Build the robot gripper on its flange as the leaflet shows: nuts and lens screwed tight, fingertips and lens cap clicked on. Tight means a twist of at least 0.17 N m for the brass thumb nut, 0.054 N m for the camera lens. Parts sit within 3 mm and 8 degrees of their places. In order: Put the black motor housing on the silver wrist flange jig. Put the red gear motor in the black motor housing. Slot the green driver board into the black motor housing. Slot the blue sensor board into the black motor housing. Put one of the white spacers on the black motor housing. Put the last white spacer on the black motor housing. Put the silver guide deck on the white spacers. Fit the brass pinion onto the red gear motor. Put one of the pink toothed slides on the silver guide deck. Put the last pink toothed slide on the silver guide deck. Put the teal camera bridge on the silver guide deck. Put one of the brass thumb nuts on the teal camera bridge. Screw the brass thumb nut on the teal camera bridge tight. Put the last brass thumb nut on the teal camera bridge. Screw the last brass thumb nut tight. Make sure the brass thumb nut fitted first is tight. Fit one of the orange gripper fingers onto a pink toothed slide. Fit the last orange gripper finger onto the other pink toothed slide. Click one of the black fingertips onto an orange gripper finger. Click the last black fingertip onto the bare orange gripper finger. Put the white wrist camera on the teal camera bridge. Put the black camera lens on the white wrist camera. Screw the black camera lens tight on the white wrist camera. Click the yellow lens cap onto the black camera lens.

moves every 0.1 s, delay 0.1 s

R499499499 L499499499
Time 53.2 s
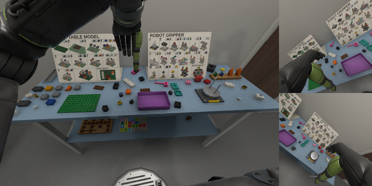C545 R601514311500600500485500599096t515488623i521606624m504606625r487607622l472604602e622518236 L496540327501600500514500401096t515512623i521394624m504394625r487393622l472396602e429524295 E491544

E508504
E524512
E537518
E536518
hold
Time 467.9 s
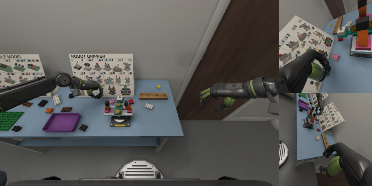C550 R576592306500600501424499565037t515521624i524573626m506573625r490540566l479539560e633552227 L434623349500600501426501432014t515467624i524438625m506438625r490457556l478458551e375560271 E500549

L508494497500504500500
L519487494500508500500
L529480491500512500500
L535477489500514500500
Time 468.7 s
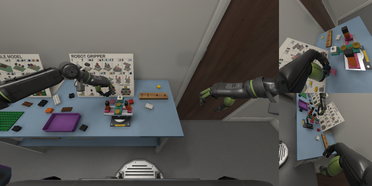C550 R576592306500600501424499565037t515521624i524573626m506573625r490540566l479539560e633551227 L457609343500600501409501458014t515467624i524438625m506438625r490457556l478458551e382557281 E500549

L536481489500516500500
L532489490500514500500
L520499494500508499500
L507509497
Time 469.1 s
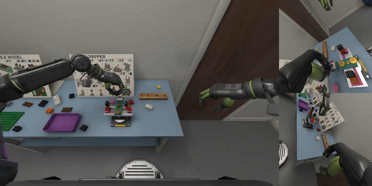C550 R576593306500600501424499565037t515521624i524573626m506573625r490540566l479539560e633552226 L471604338500600501402500479014t515467624i524438625m506438625r490457556l478458551e388557289 E500549

L500510499
L498506499500500500500
L499502499
hold
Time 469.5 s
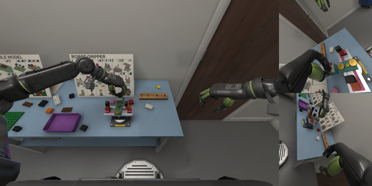C550 R576593306500600501424499565037t515521624i524573626m506573625r490540566l479539560e633552226 L472607338501600501402501480014t515467624i524438625m506438625r490457556l478458551e388558289 E500549

hold
hold
hold
L499500498
L500501497
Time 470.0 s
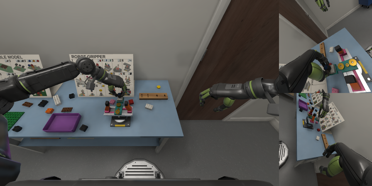C550 R576593306500600501424499565037t515521624i524573626m506573625r490540566l479539560e633552226 L472608338501600501402501480014t515467624i524438625m506438625r490457556l478458551e388558289 E500549

L500500497
hold
L499499498
hold
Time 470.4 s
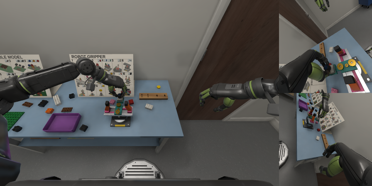C550 R576593306500600501424499565037t515521624i524573626m506573625r490540566l479539560e633552226 L472608337501600501402501480014t515467624i524438625m506438625r490457556l478458551e388558289 E500549

hold
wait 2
L499501499500500499500
L498503499501500498500
L498504499
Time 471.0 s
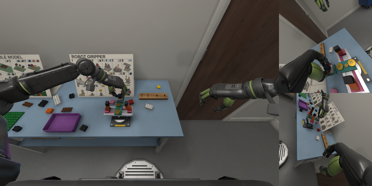C550 R576593306500600501424499565037t515521624i524573626m506573625r490540566l479539560e633552226 L472609337502600501402502480014t515467624i524438625m506438625r490457556l478458551e388559288 E500549

L499503499
hold
hold
hold
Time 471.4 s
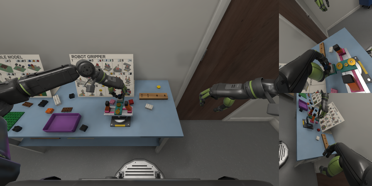C550 R576593306500600501424499565037t515521624i524573626m506573625r490540566l479539560e633552226 L472610338502600502402503480015t515467624i524438625m506438625r490457556l478458551e387560288 E500549

Lt501489497i499506499m500506498
Lt501500500i500500501m500501500
L499500499500511500500t500501500i500499500m500499500
L499500499500531500500t500499500i500500499m500500499
L499500500499545500500
L499500501499552500500m500501500
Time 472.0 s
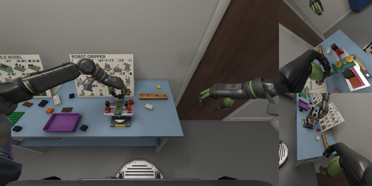C550 R576593306500600501424499565037t515521624i524573626m506573625r490540566l479539560e633552227 L472610338502600501400502510018t515469624i525436625m506436625r490457556l478458551e394562293 E500549

L500500501500556499500
L500499500500559499500t500498499i500502500e551497532
L500499499500559500500i499502500m500502500
L501499499500559501500t500497499e554488523
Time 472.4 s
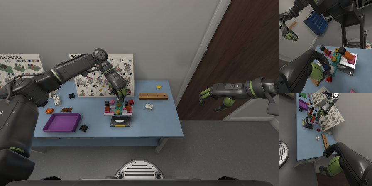C550 R576592305500600501424499565037t515521624i524573626m506573625r490540566l479539560e633552226 L472609338503600498441503580018t515469624i525437625m506436625r490457556l478458551e414562305 E500549

L501499499500557501500e548473517
Re500503502 L500499500500550500500i500502500e540466512
L499499500500540500500t499496499e531469506
L499498499501522501500t499495499
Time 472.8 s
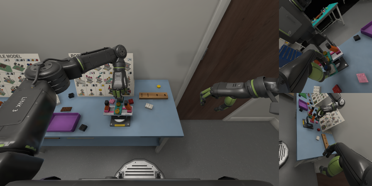C550 R575591305500600501424499565037t515521624i524573626m506573625r490540566l479539560e632551226 L473609338502600496516504599018t515470624i524437625m506437625r490457556l478458551e431549310 E500549

L498499499501507501500i500502499m500501499
Lt499495499
Li499502499m500502499
Lt500495498
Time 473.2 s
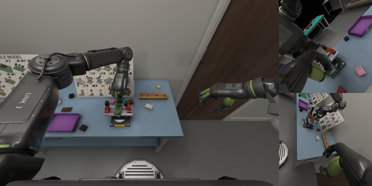C550 R575592306500600501424499565037t515521624i524573626m506573625r490540566l479539560e633552226 L472610338500600497528503596017t514469624i525437625m506437625r490457556l478458551e432549311 E500549

Lt500496498i499501499m500501499
L499499499t500503499i499494499m500495499r500501502l500501501
Lt500505500i499493500m501493500r500502506l501502505
Lt501506501i499492500m501493500r500501504l500501503
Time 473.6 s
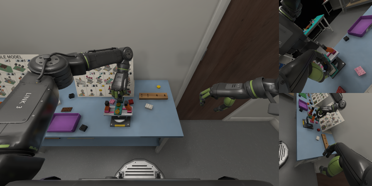C550 R575592306500600501424499565037t515521624i524573626m506573625r490540566l479539560e633552226 L472610338500600497528503596021t514470623i524434624m506434625r490458557l478458552e432549311 E500549

Lt501505501i500497501m500497501r500502504l501502505
L499499499500486500500i500500501r500501505l500500503
L499499499501465501500m500501500e481503496
L498500498501452501500m500501500r500499503l500500502
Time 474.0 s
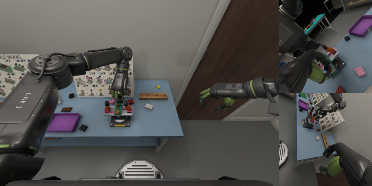C550 R575592306500600501424499565037t515521624i524573626m506573625r490540566l479539560e632552226 L473610338500600497513503599031t515475624i523430625m506429625r490460563l478460557e428550310 E500549

L497499498501448501500r500500502e461499489
L498499498501446500500r500500501
L499498497501446500500l501500501e453495480
L499498497501446500500
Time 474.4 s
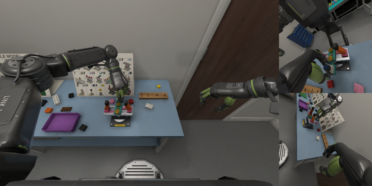C550 R575591305500600501424499565037t515521624i524573626m506573625r490540566l479539560e633552226 L472609338500600499439501579030t515476624i523430626m506430625r490460566l478460559e410548304 E500549

L499499498501447500500
L499499498501448500500l500501501e463487473
L499499498501448500500
L500499498501453499500e480476479
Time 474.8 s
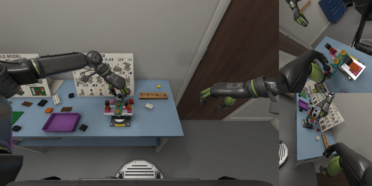C550 R576591306500600501424499565037t515521624i524573626m506573625r490540566l479539560e633552226 L472609338499600500401499512030t515476624i523430626m506430625r490460566l479461560e394543293 E500549

L500499498501463499500
L500498498501470500500
L500499498500472500500e508466495
L500499498500474500500
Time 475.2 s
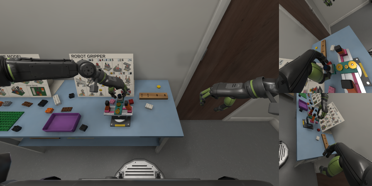C550 R576592306500600501424499565037t515521624i524573626m506573625r490540566l479539560e633552227 L472609337500600500409500459030t515476624i523430626m506430625r490460566l478461560e393530289 E500549

L500499498500476500500e514470499
L500499498500478500500e506488500
L499499499500479500500e497506501
L499499500501478500500e492518502
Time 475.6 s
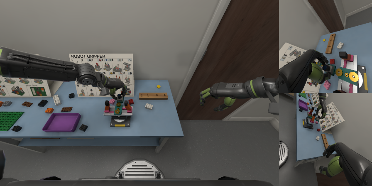C550 R576592306500600501424499565037t515521624i524573626m506573625r490540566l479539560e633552227 L472610337500600500428500431030t515476624i523430626m506430625r490460566l478461560e396524289 E500549

L499499500501469500500e493527506
L499499499501458500500
L499498500501450500500
L501498500501447501500
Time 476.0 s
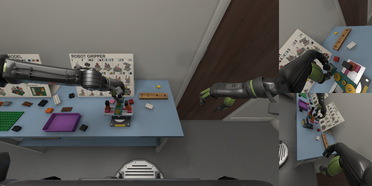C550 R576592306500600501424499565037t515521624i524573626m506573625r490540566l479539560e633552227 L472610337500600500472500404030t515476624i523430626m506430625r490460566l478461560e398533294 E500549

L501499499500447501500e545498528
L500499499500447501500
L500498499500451501500
L499500498500457501500e536504516
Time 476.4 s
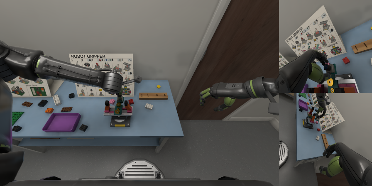C550 R576592306500600501424499565037t515521624i524573626m506573625r490540566l479539560e633552227 L473609337500600501548501412030t515476624i523430626m506430625r490460566l478461560e415533304 E500549

L499500498500471501500
L499499498500487500500
L499499499
hold
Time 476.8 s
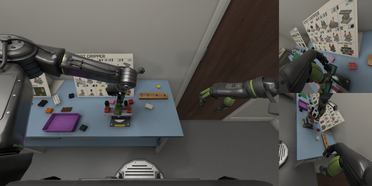C550 R575592306500600501424499565037t515521624i524573626m506573625r490540566l479539560e632552226 L472609337499600500575501434030t515476624i523430626m506430625r490460566l478461560e421534306 E500549

hold
hold
hold
L499500499
hold
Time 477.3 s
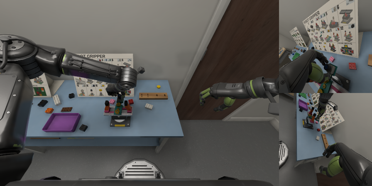C550 R575592306500600501424499565037t515521624i524573626m506573625r490540566l479539560e633552226 L473610337499600500575501434030t515476624i523430626m506430625r490460566l478461560e422534306 E500549

hold
Li501502500m500501500
L499499500t500496500i501506500m500505500
L499499501i500506500m500505500
Lm500505500
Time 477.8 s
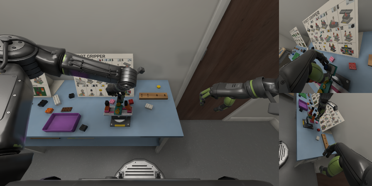C550 R575592306500600501424499565037t515521624i524573626m506573625r490540566l479539560e633552226 L473610337499600500575501434024t515473624i524435626m506434625r490460566l478461560e422534306 E500549

L499499499500504500500t500497501
L499499499500522500500t501491498i499506498m500505498r500500499l501500499
L498500499500542500500t502479493i499512496m499510495r500500497l501500497e468493486
L498500498500551500500t501484495i499510497m499508497
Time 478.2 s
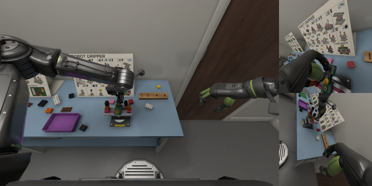C550 R575592306500600501424499565037t515521624i524573626m506573625r490540566l479539560e632552226 L472610338499600500551501414016t516469624i523438625m506438624r490460565l479461559e415533303 E500549

L498499498500553499500t501487496r500500497l501500497
L498499499499554499500t500488496r500500497l501499497e456501473
L499499499500553500500t500490497i499508498m500505498
L499499498500546499500t500492498i499506499m501504499r500500497l500500498e473498478
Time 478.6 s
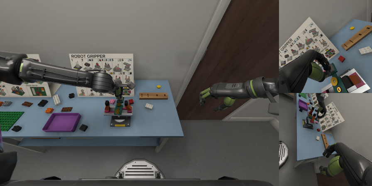C550 R576592306500600501424499565037t515521624i524573626m506573625r490540566l479539560e633552227 L473610338499600501474500404016t516469624i524439625m505439625r490460561l479460555e397533293 E500549

L499500498500539499500t500493498i499505499m501503499r500499497l500500498e485490484
L499500498499536499500t499495499i499504499m500502500l500500498
L499500499499531499500t499497499i499503499m500501500l500499498
L499500500500526499500t500498500r500498499l500499499
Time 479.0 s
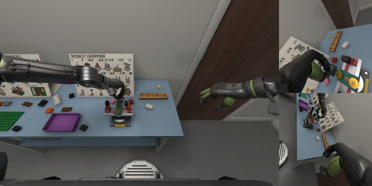C550 R576592306500600501424499565037t515521624i524573626m506573625r490540566l479539560e633552226 L472610337500600500428500431017t515470624i524439625m506438625r490460558l479460553e393529289 E500549

L498499500500524500500t500499500i500501500m500501500r500499501l500499501e492516499
L498499499500525500500m501500500r500500502l500500502e488532500
L498500499500529499500t500499500r500501503l500501503e490540502
L499500499500534499500r500500503l501501503e496545506
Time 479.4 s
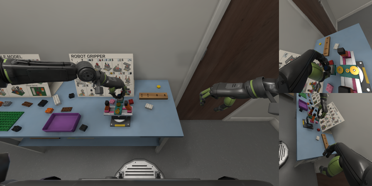C550 R576592306500600501424499565037t515521624i524573626m506573625r490540566l479539560e633552227 L472609338500600500407500463018t515471624i524438626m507437625r490459560l478460554e390539289 E500549

L499499499500537499500r500500503e504541510
L498499499500543500500t500499500m499500500l501500502
L499500500500550500500r500500502
L500500500500553500500l500500501
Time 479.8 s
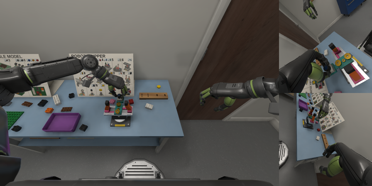C550 R576592306500600501424499565037t515521624i524573626m506573625r490540566l479539560e633552227 L472609338501600500403501525019t515471625i524438626m506437625r490459563l479460557e396553296 E500549

L500499500500554500500l500500501e542504528
Re500499500 L499499500500553500500
L499499500501553500500r500501501e548495524
L499499500501554500500
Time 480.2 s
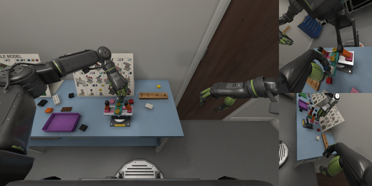C550 R576592306500600501424499565037t515521624i524573626m506573625r490540566l479539560e633552226 L472610338502600499451501587019t515471625i524438626m506437625r490459564l479461558e414554306 E500549

L499499500501553501500e544496515
L500499500501548501500e538487510
L500498500501541501500
L499498500501526501500e519490504
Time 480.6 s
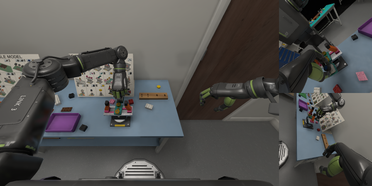C550 R576592306500600501424499565037t515521624i524573626m506573625r490540566l479539560e633552226 L473610338502600499519501598019t515472625i524438626m506437625r490460565l479461558e429551310 E500549

L498499500
L498499500501502501500
hold
hold
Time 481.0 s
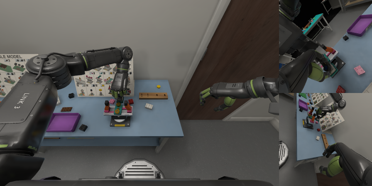C550 R575592306500600501424499565037t515521624i524573626m506573625r490540566l479539560e633552226 L473609338501600499528501596019t515472625i524438626m506437625r490460565l479461558e431549311 E500549

hold
Lt500500499i500501500
Lt500500499
Lt500501500i500499500m500499500
Lt500503501i500497500m500497500
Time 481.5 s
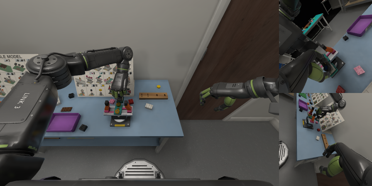C550 R575592306500600501424499565037t515521624i524573626m506573625r490540566l479539560e633552226 L472609338500600499528501596019t515472624i524438626m506437625r490460565l479461558e431549311 E500549

Lt500505501i500495500m500495500
Lt500504500i500493500m500494500l500500501
Lr500500501
Lt500500499
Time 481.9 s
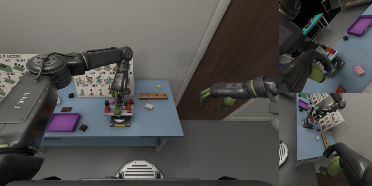C550 R575592306500600501424499565037t515521624i524573626m506573625r490540566l479539560e633552226 L472609338500600499528501596030t515476625i524432626m506432625r490460565l479461558e431549310 E500549

hold
hold
L498499499500498500500
L498499499500482500500
L499500499500461500500
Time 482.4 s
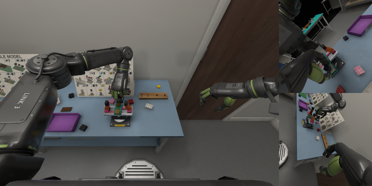C550 R575592306500600501424499565037t515521624i524573626m506573625r490540566l479539560e633552226 L472609338500600499524501597031t515476624i524430626m506430625r490460566l479461559e429549310 E500549

L498500499500450500500e467504491
L498499498500447500500l500500501
L498498498501447500500e455500483
L499499498501447500500e453497478
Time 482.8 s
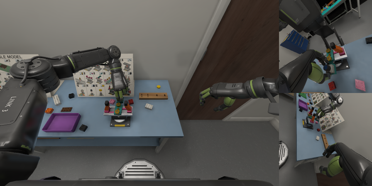C550 R575592306500600501424499565037t515521624i524573626m506573625r490540566l479539560e633552226 L472610338500600499453500588031t515476624i524430626m506430625r490460566l479461559e413551305 E500549

L499498498501446499500
L499499497500447499500e458491473
L499499498500448499500
L500499498501450499500
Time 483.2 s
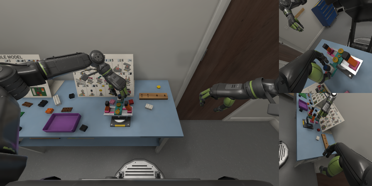C550 R576592306500600501424499565037t515521624i524573626m506573625r490540566l479539560e633552226 L472610338500600500407500537031t515476624i524430626m506430625r490460566l479461560e399549298 E500549

L500498498501456499500e481478480
L500498498501465500500
L500499499501470500500e501469493
L500499499500471500500
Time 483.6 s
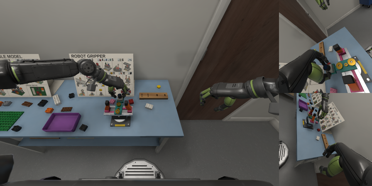C550 R576592306500600501424499565037t515521624i524573626m506573625r490540566l479539560e633552227 L472609338500600501405500468031t515476624i524430626m506430625r490460566l479461560e391536289 E500549

L500499498500473500500e507474498
L500499498500474500500e502491499
L499499498500474500500e498505500
L499499499500474500500
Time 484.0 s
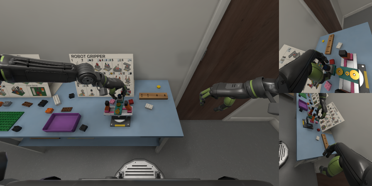C550 R576592306500600501424499565037t515521624i524573626m506573625r490540566l479539560e633552227 L472610337500600500425500433031t515476624i524430626m506430625r490460566l479461560e392531288 E500549

L499498500501469500500
L500498500501462500500
L500498500501457500500
L500499500500452500500e532499524
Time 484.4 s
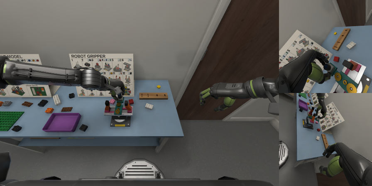C550 R576592306500600501424499565037t515521624i524573626m506573625r490540566l479539560e633552227 L472610337500600500467500406031t515476624i524430626m506430625r490460566l479461560e396534293 E500549

L500499500500448500500
L500499499500447501500e547499527
L500499499500449501500
L500499499500454501500
